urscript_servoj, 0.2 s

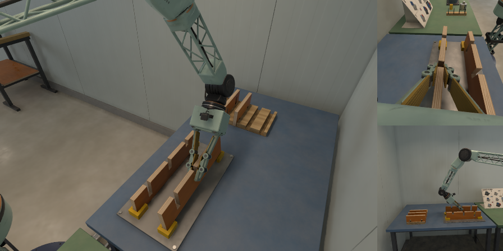R joints 34 72 78 151 -70 -9, 548 -530 93, -70 -9 -70, 1 99 -14, 18. Torso joints 325. Base. Camera 86 -778 743, 67 39 -63, 50 -86 -1
servoj([0.5853, 1.2518, 1.3606, 2.6299, -1.2291, -0.1636])
rq_move(229)
set_torso([0.325])
set_base([0.000, 0.000, 0.0000])

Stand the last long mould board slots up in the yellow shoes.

servoj([0.5796, 1.2673, 1.3460, 2.6314, -1.2534, -0.1644])
rq_move(242)
set_base([0.000, 0.000, -0.0005])
